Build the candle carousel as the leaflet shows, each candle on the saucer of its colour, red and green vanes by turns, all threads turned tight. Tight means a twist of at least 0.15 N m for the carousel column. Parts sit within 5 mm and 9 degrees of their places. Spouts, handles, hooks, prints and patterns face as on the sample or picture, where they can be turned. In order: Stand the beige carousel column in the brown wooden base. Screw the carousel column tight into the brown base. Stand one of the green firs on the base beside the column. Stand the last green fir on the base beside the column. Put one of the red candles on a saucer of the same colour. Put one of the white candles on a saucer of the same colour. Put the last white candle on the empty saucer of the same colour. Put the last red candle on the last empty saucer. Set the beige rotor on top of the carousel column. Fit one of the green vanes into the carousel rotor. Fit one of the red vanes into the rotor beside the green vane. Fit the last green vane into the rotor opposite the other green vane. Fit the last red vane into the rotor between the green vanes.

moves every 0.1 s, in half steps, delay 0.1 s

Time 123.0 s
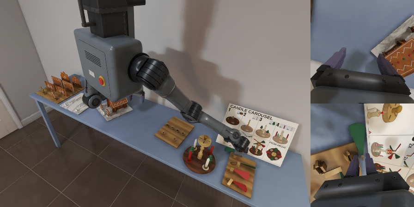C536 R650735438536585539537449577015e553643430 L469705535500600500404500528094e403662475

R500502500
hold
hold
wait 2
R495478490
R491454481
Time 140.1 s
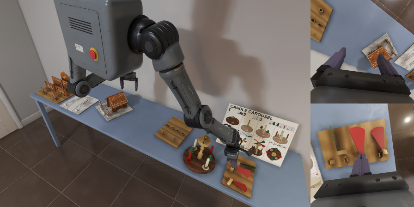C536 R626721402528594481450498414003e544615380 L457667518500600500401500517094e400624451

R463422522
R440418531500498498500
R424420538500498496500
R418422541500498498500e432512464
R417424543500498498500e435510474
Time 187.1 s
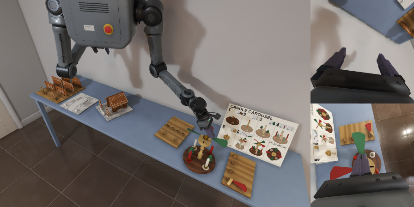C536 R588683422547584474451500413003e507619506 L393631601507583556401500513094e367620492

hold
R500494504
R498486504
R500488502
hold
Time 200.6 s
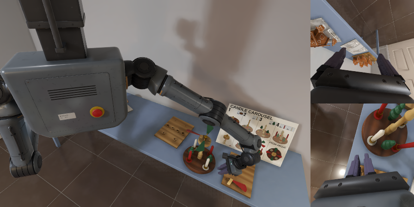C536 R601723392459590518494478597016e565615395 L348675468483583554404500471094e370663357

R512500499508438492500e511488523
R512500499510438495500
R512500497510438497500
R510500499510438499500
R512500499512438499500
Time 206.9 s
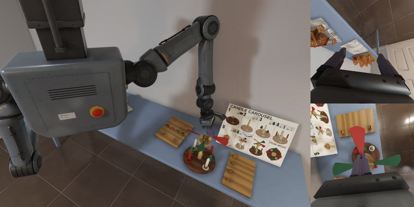C536 R587682423534593483452501412003e555543448 L348675468483583554404500471094e370663357

R500508498500502500500
R500510500
R500510500
R500512500
R500512500
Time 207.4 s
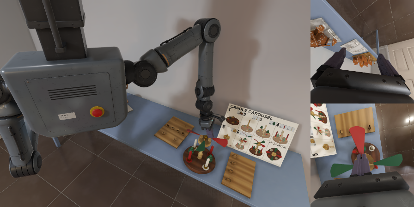C536 R587685422534593483451501413003e557546448 L348675468483583554404500471094e370663357

R500512500
R500514500
R500516500
R502514500
R502514500
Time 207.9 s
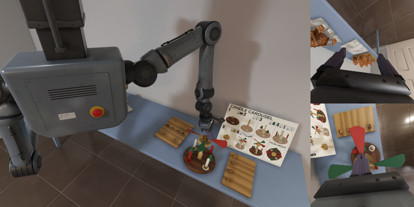C536 R587687422534593483451501413003e558548448 L348675468483583554404500471094e370663357

R502514500
R502516500
R500522498
R500522498
hold
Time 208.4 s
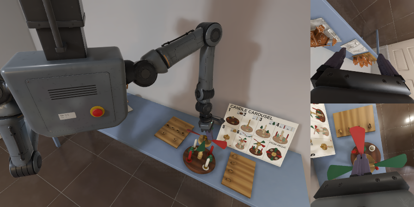C536 R587688422534593482451501413003e559549447 L348675468483583554404500471094e369663357

hold
R498512500
R496504500500500500513
R496502500
hold
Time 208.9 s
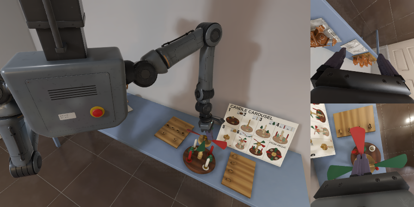C536 R587688422534592482451501413003e558549447 L348675468483583554404500471094e370663357

hold
hold
hold
hold
hold
R500480500
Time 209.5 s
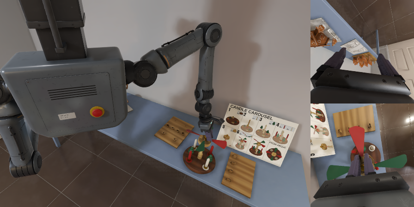C536 R587688422534592482451501413016e559549447 L348675468483583554404500471094e370663357

R498462502500500500529
R489462511
R477474519
R457478520
R443480513
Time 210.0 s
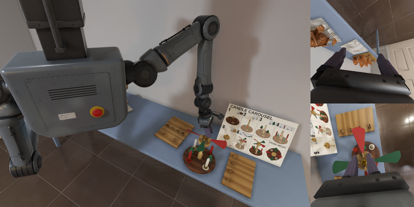C536 R583680425534592482451501413043e553540449 L348675468483583554404500471094e370663357

R442482491
R450486467
R466496458
R484504463
R495504478
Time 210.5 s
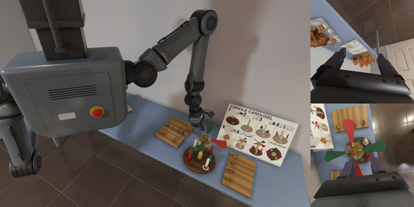C536 R570677420534592482451501413045e552538448 L348675468483583554404500471094e370663357

R498502492
hold
hold
hold
hold
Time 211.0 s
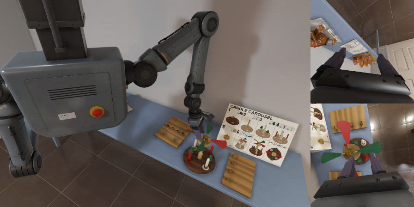C536 R570677418534593482451501413045e553538448 L348675468483583554404500471094e370663357

hold
hold
hold
hold
hold
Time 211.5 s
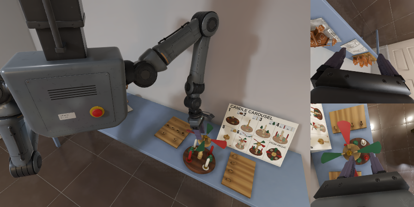C536 R570677418534592482451501413045e553538448 L348675468483583554404500471094e370663357

done
